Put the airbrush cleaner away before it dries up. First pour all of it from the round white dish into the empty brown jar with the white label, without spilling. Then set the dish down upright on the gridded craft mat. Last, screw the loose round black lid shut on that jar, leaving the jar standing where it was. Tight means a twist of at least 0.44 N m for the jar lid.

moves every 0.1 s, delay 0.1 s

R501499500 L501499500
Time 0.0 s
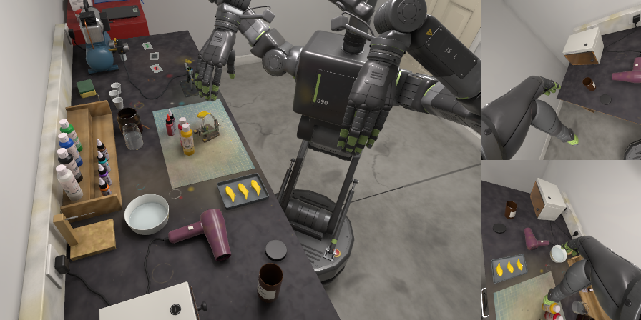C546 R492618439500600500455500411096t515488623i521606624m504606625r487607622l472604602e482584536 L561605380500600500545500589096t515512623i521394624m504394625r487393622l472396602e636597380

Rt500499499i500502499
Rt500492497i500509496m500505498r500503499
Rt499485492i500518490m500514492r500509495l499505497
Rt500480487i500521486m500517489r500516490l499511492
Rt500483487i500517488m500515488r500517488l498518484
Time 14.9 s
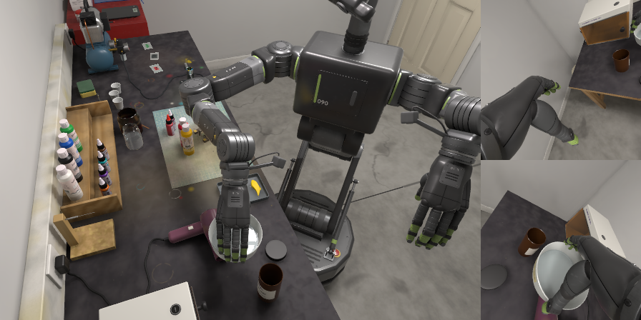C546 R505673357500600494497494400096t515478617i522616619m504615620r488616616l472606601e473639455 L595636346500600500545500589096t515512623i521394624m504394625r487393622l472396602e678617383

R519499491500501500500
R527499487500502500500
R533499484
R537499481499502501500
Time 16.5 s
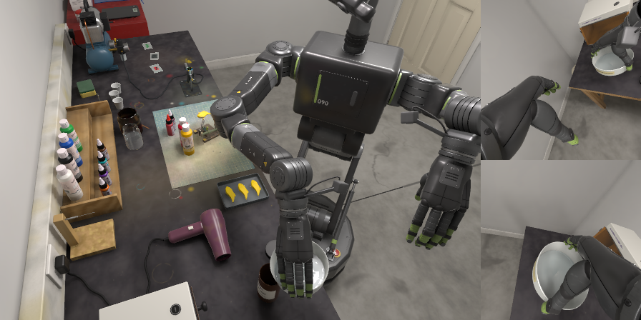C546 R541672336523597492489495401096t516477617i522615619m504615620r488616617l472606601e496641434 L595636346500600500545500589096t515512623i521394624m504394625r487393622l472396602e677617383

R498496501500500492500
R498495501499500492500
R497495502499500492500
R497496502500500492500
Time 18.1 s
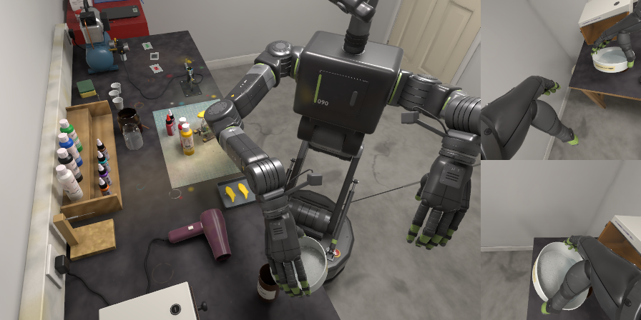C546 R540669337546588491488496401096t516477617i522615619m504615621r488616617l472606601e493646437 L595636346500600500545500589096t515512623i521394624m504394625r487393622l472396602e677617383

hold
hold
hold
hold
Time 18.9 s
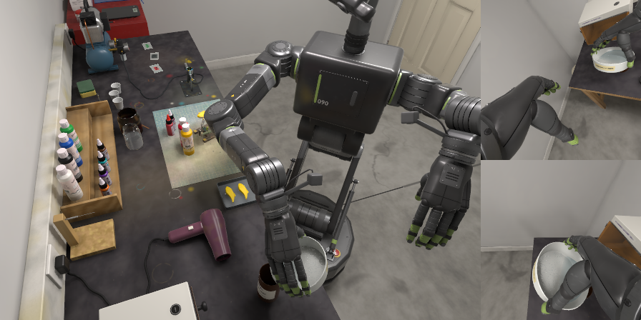C546 R540669337546588491488496401096t516477617i522615619m504615621r488616617l472606601e493646437 L595636346500600500545500589096t515512623i521394624m504394625r487393622l472396602e677617383

hold
hold
hold
hold
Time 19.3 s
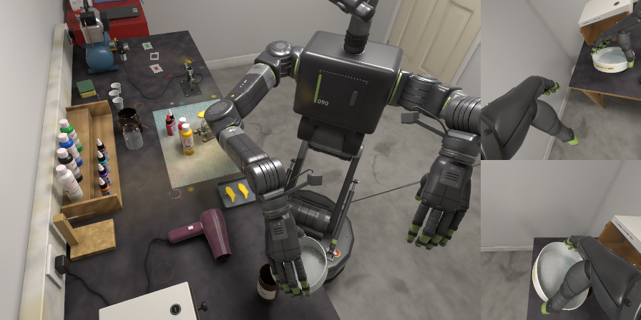C546 R540669337546588491488496401096t516477617i522615619m504615621r488616617l472606601e493646437 L595636346500600500545500589096t515512623i521394624m504394625r487393622l472396602e677617383

hold
hold
R500498501500500499500
R499497501
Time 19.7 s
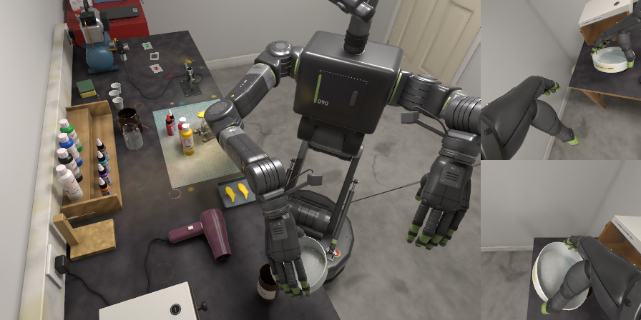C546 R540669337546588491488496401096t516477617i522615619m504615621r488616617l472606601e493647437 L595636346500600500545500589096t515512623i521394624m504394625r487393622l472396602e677617383

R499497502500500498500
hold
R499498502500500498500
hold
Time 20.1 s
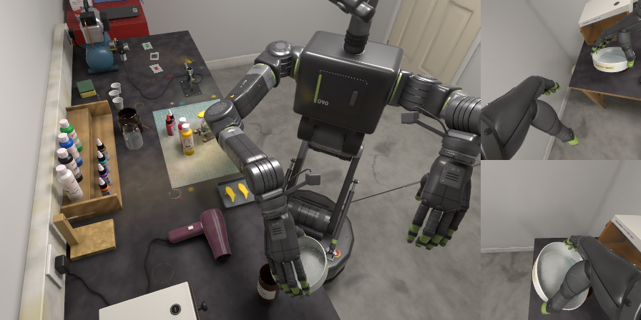C546 R540669337548587491488497401096t516477617i522615619m504615621r488616617l472606601e492647438 L595636346500600500545500589096t515512623i521394624m504394625r487393622l472396602e677617383

R499498501500500499500
R499497502500500498500
R499497502
R498498502499500499500t495511503i497478506m503490502r501487504
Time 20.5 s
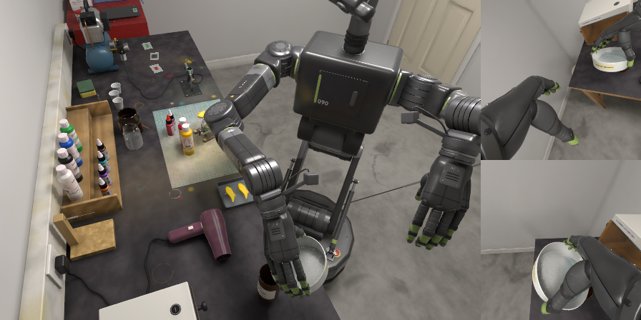C546 R540668337551586491487497401096t516477617i522615619m504615621r488616617l472606601e492647438 L595636346500600500545500589096t515512623i521394624m504394625r487393622l472396602e677617383

R499498501499500498500
R499498502
R499497502500500498500
hold
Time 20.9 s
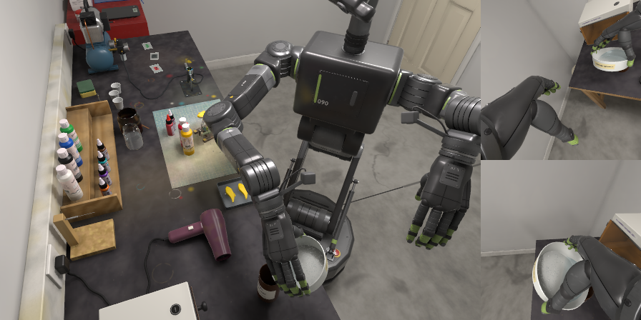C546 R539668337552585490487497401096t516477617i522615619m505615621r488616617l472606601e492648438 L595636346500600500545500589096t515512623i521394624m504394625r487393622l472396602e677617383

R498498501500500499500
R498498501500500498500
R499497502
R499497502500500499500
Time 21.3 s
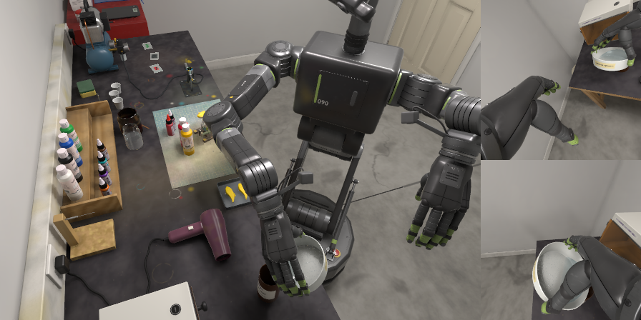C546 R539668336555583491487497401096t516477617i522615619m505615621r488616617l472606601e492649438 L595636346500600500545500589096t515512623i521394624m504394625r487393622l472396602e677617383

R499497502500500498500
hold
R498498501499500498500
Re498498501
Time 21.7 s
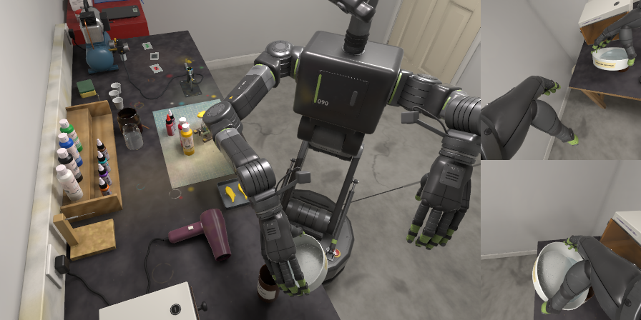C546 R539668337556582491487497401096t516477617i522615619m505615621r488616617l472606601e492649439 L595636346500600500545500589096t515512623i521394624m504394625r487393622l472396602e678617383

R498498502500500498500
hold
R499498502500500498500
hold
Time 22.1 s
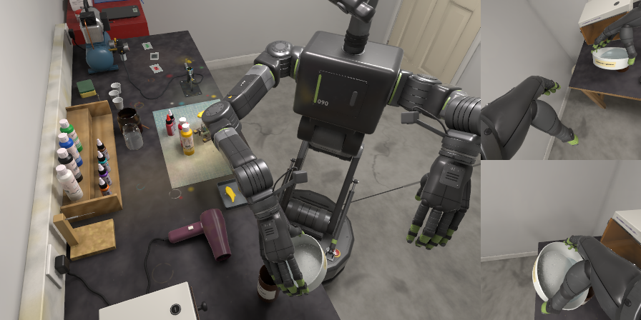C546 R539667337558581490487497401096t516477617i522615619m505615621r488616617l472606601e491649439 L595636346500600500545500589096t515512623i521394624m504394625r487393622l472396602e677617383

R498498501500500498500i497477507m501490502r502488504
R498497501500500498500
R498497502500500498500
R499497502499500498500
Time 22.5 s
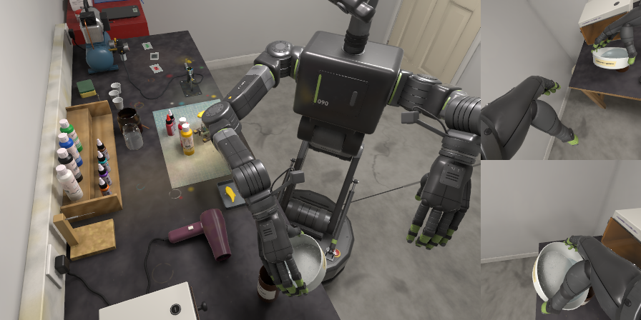C546 R538667336561579490487498401096t516477617i522615619m504615621r488616617l472606601e491650439 L595636346500600500545500589096t515512623i521394624m504394625r487393622l472396602e677617383

R499498502499500498500
R498498502500500498500
R498498502500500497500
R498498501
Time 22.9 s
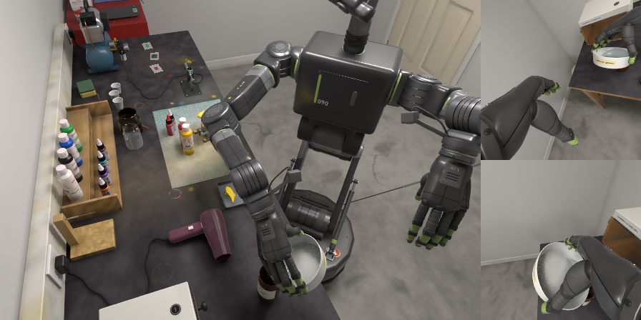C546 R538667337563577490487498401096t516477617i522615619m504615621r488616617l472606601e490651440 L595636346500600500545500589096t515512623i521394624m504394625r487393622l472396602e677617383

R498498501500500498500
R498496502500500497500
R498497502500500497500
R498497502499500498500
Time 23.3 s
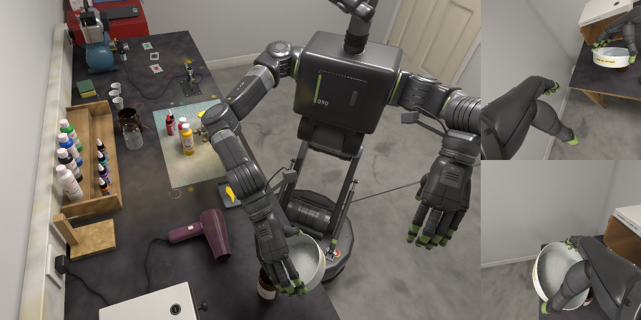C546 R537666337566574490487498401096t516477617i522615619m504615621r488616617l472606601e490651440 L595636346500600500545500589096t515512623i521394624m504394625r487393622l472396602e677618383

R498498502499500498500
R498498502500500497500
R498498501500500497500
R498498501500500497500
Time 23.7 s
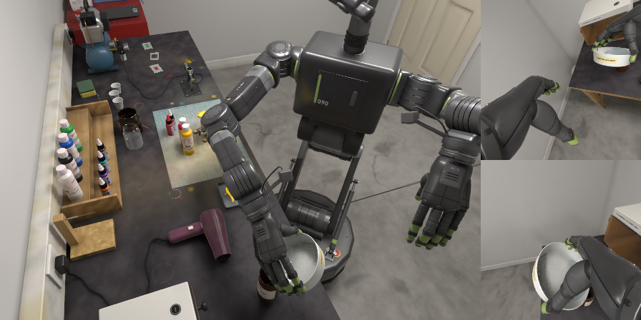C546 R537666337568572490487498401096t516477617i522615619m504615621r488616617l472606601e490652441 L595636346500600500545500589096t515512623i521394624m504394625r487393622l472396602e677618383

R498498502500500497500
R498498502500500497500
R497497502499500497500
R497497502499500497500
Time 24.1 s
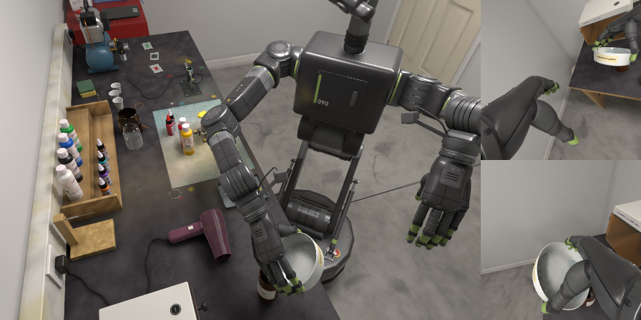C546 R536666337572569490487499401096t516477617i522615619m504615621r488616617l472606601e490654441 L595636346500600500545500589096t515512623i521394624m504394625r487393622l472396602e677618383

R498498502500500496500
R498498501500500496500
R498498501500500496500
R498498502500500496500
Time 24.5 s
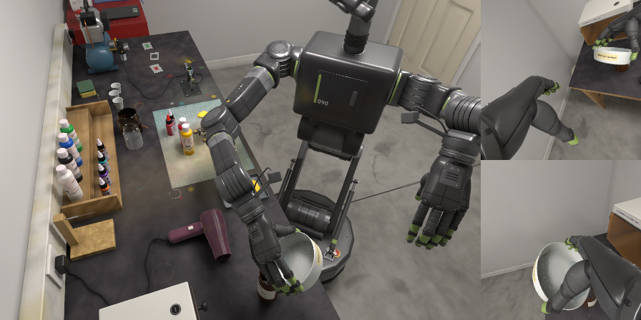C546 R536665337575565489487499401096t516477617i522615619m504615621r488616617l472606601e490655442 L595636346500600500545500589096t515512623i521394624m504394625r487393622l472396602e677618383

R497498502500500496500
R496498502499500496500
R497498502499500496500
R498499502500500496500
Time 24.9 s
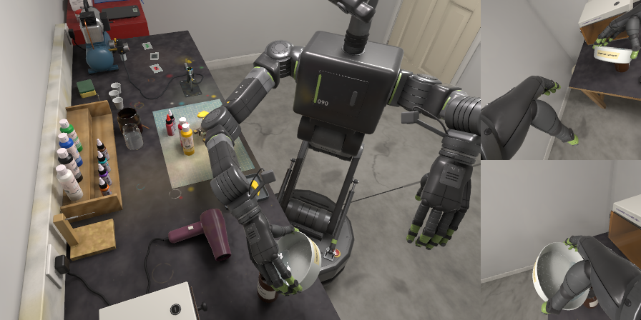C546 R535665337579560489487499401096t516477617i522615619m504615621r488616617l472606601e490657442 L595636346500600500545500589096t515512623i521394624m504394625r487393622l472396602e678618383

R498498501500500495500
R498499501500500495500
R497499502499500495500
R497499502499501495500
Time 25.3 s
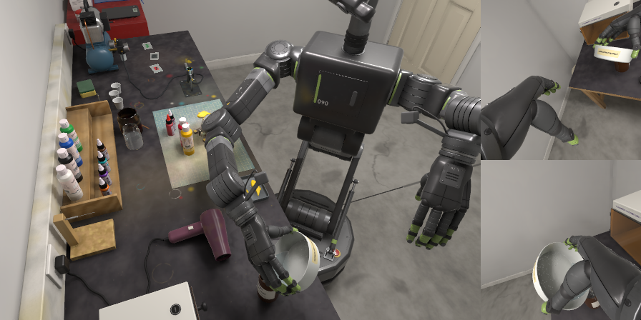C546 R534665337583555489487500401096t516477617i522615619m504615621r488616617l472606601e491659443 L595636346500600500545500589096t515512623i521394624m504394625r487393622l472396602e678618383

R497499502500501494500
R497498502500500494500
R497498502500500494500
R497499501499500494500
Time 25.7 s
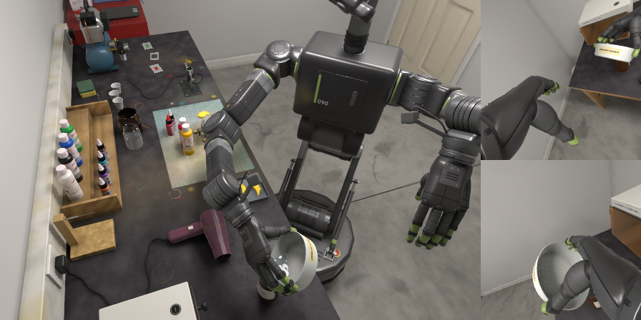C546 R533665337587547488486500401096t516477617i522615619m504615621r488616617l472606601e491661443 L595636346500600500545500589096t515512623i521394624m504394625r487393622l472396602e678618383

R497499501499500493500
R496499502499500492500
R496499502500500492500
R496499502500500491500
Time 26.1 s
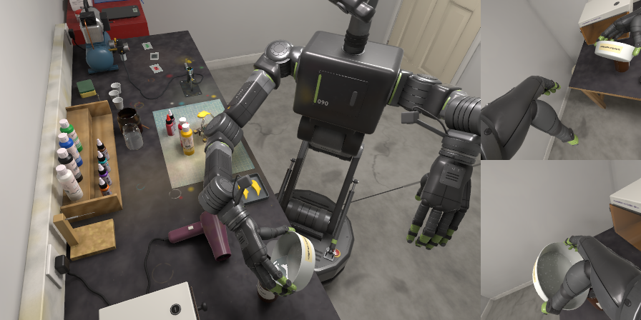C546 R532665337592538487486501401096t516477617i522615619m504615621r488616617l472606601e492665444 L595636346500600500545500589096t515512623i521394624m504394625r487393622l472396602e678618383

R496498502499500490500
R495500502499500489500
R493499502499500488500
R492499502500500488500
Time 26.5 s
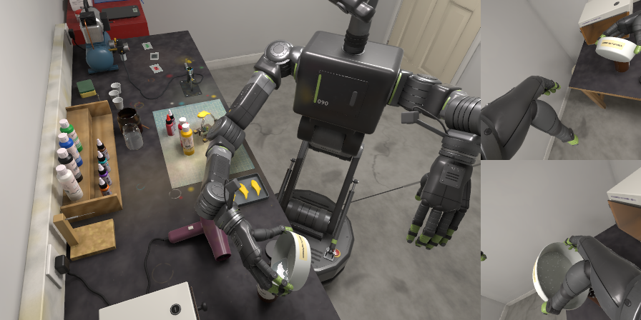C546 R530664337596524487486502401096t516477617i522615619m504615621r488616617l472606601e495668444 L595636346500600500545500589096t515512623i521394624m504394625r487393622l472396602e678618383

R492500502500500488500
R492499502499500487500
R492499502499500487500
R492498502499500488500
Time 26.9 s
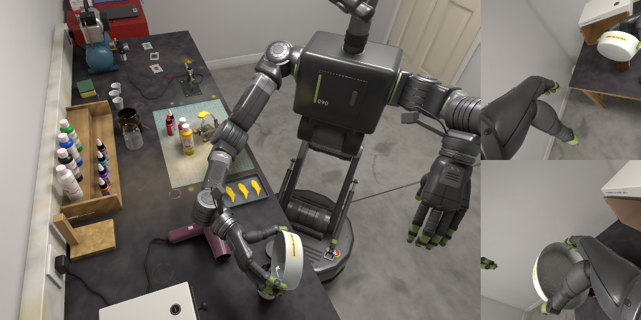C546 R527664337599505487487503401096t516477617i522615619m504615621r488616617l472606601e497671444 L595636346500600500545500589096t515512623i521394624m504394625r487393622l472396602e678618383

R492498502499500488500
R492499502500500488500
R495500502500500492500
hold
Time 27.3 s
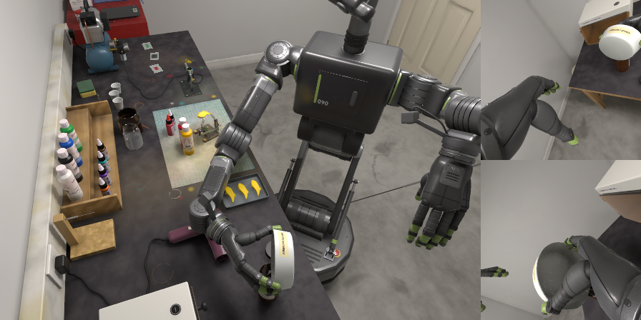C546 R524663337599489487487505401096t516477617i522615619m504615621r488616617l472606601e500673443 L595636346500600500545500589096t515512623i521394624m504394625r487393622l472396602e678618383

hold
hold
hold
hold
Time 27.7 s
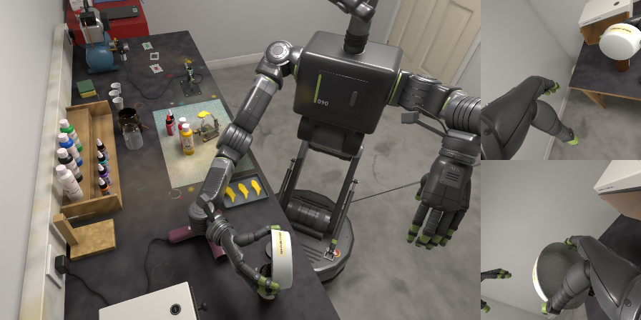C546 R524663338598488487488504401096t516477617i522615619m504615621r488616617l472606601e500673443 L595636346500600500545500589096t515512623i521394624m504394625r487393622l472396602e678618383

hold
hold
hold
hold
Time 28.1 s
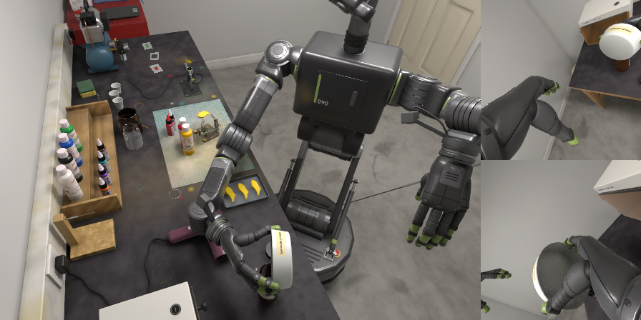C546 R524663338598488487488504401096t516477617i522615619m504615621r488616617l472606601e500673443 L595636346500600500545500589096t515512623i521394624m504394625r487393622l472396602e678618383

hold
hold
hold
hold
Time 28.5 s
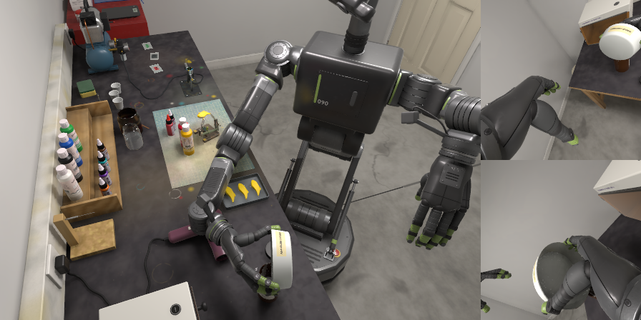C546 R524663338598488487488504401096t516477617i522615619m504615621r488616617l472606601e500673443 L595636346500600500545500589096t515512623i521394624m504394625r487393622l472396602e678618383

hold
hold
hold
hold
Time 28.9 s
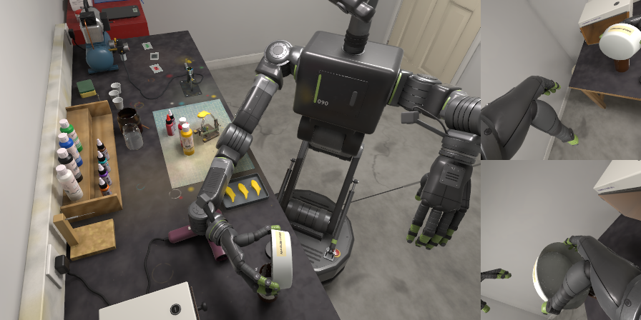C546 R524663338598488487488504401096t516477617i522615619m504615621r488616617l472606601e500673443 L595636346500600500545500589096t515512623i521394624m504394625r487393622l472396602e678618383

hold
hold
hold
R502496501500500504500
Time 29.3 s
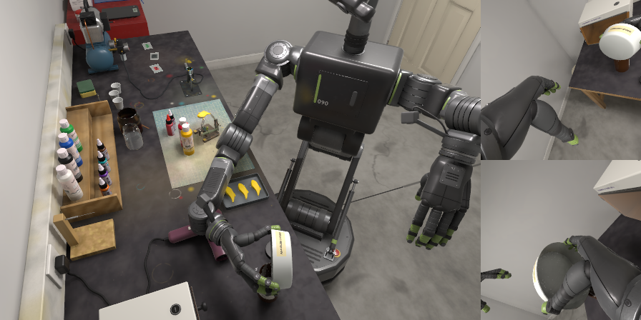C546 R524663338598488487488504401096t516477617i522615619m504615621r488616617l472606601e500673443 L595636346500600500545500589096t515512623i521394624m504394625r487393622l472396602e678618383

R505494501500500509500
R509491501500500515500e488489501
R511491502501500518500t494511503i498477506m503489502
R510490503501499519500
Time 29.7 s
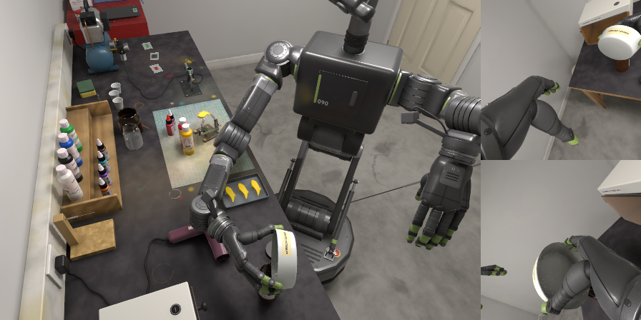C546 R527662337599504487487503401096t516477617i522615619m504615621r488616617l472606601e496669444 L595636346500600500545500589096t515512623i521394624m504394625r487393622l472396602e678617383

R508491505500499519500
R505492507499498519500
R502494510499498519500
R499495513498497519500
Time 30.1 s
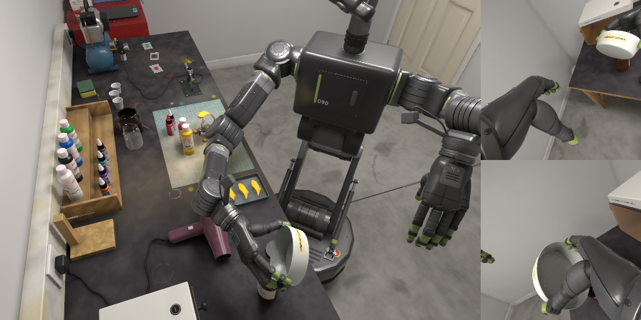C546 R530660339594531489489500401096t516477617i522615619m505615621r488616617l472606601e490663445 L595636346500600500545500589096t515512623i521394624m504394625r487393622l472396602e678617383

R497495516497496519500
R496496517497495519500
R496496517498495519500
R496497517498496519500
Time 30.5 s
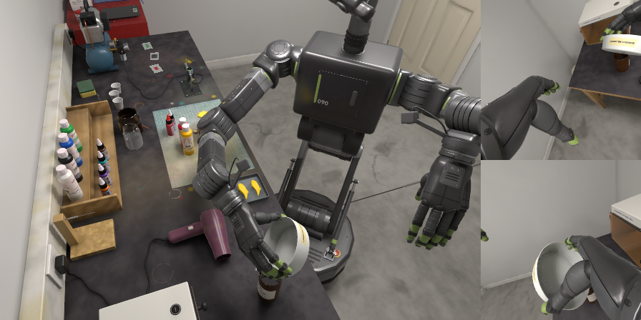C546 R528660345582556493495495400096t516477617i522615619m505615621r488616617l472606601e484658448 L595636346500600500545500589096t515512623i521394624m504394625r487393622l472396602e678617383

R496496517497496518500
R497497517497495518500
R497497517498495519500e489483505
R497497517498496519500
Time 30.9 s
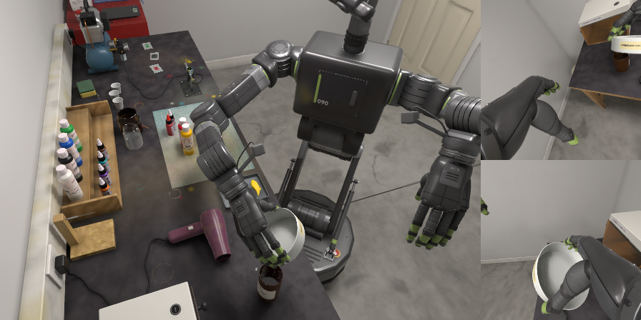C546 R527660352565576496503492400096t516477617i522615619m505615621r488616617l472606601e479653451 L595636346500600500545500589096t515512623i521394624m504394625r487393622l472396602e678617383

R497497516497496519500
R497497517497495519500
R497497517498495518500
R496498518498495518500
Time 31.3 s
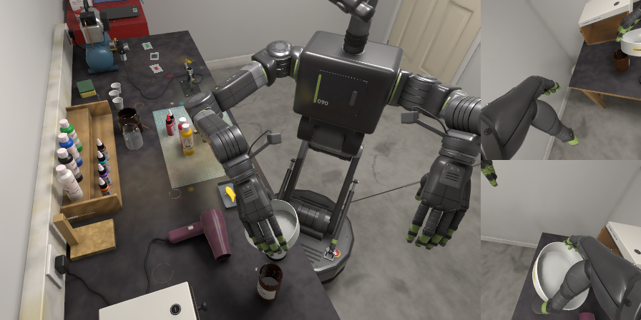C546 R525660359541591496512490401096t516477617i522615619m505615621r488616617l472606601e476647453 L595636346500600500545500589096t515512623i521394624m504394625r487393622l472396602e678617383

R496499520497494518500
R495499524497493518500
R494499528497492517500
R492500534498489514500
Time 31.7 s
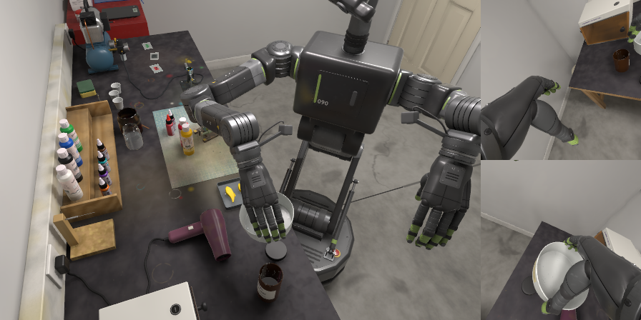C546 R523661366519598495521491403096t516477617i522615619m505615621r488616617l472606601e473644456 L595636346500600500545500589096t515512623i521394624m504394625r487393622l472396602e678618383

R490502540498487511500t495511503m501489502
R486503546499484507500e480501535
R484504551500482503500e479503542
R483504553500480500500e480504547
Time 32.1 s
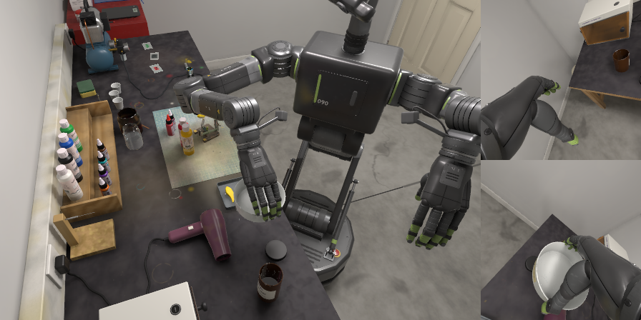C546 R517662385503600494543494410096t516477617i522615619m505615621r488616617l472606601e464643472 L595636346500600500545500589096t515512623i521394624m504394625r487393622l472396602e678617383

R483505554500480500500
R483504553501481500500
R483504553501480499500
R484504553501480499500
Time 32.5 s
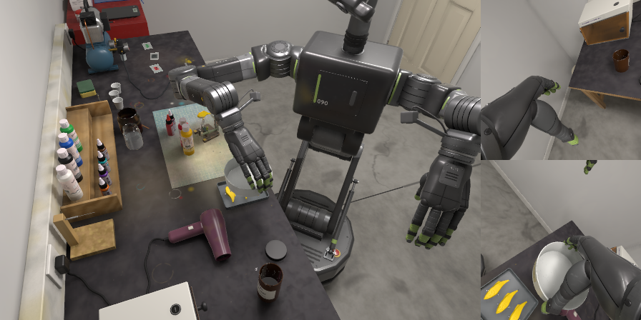C546 R510665407503600495567494426096t516477617i522615619m505615621r488616617l472606601e458645493 L594636346500600500545500589096t515512623i521394624m504394625r487393622l472396602e677618383

R484504553501481499500
R483504554501481499500
R483504554501480499500
R483504554501480500500
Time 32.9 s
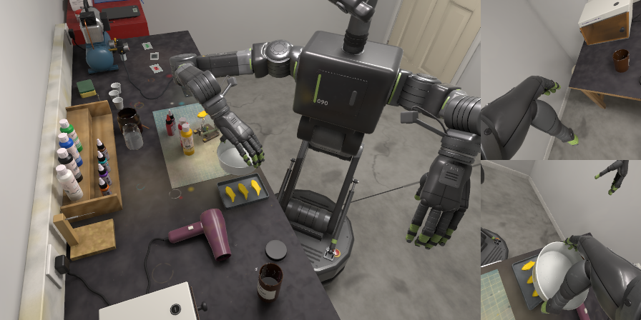C546 R505667427505600496583494445096t516477617i522615619m505615621r488616617l472606601e458644509 L594636346500600500545500589096t515512623i521394624m504394625r487393622l472396602e677618383

R484505552501481500500
R484508550501481499500
R485512547501482499500
R488520539500485500500
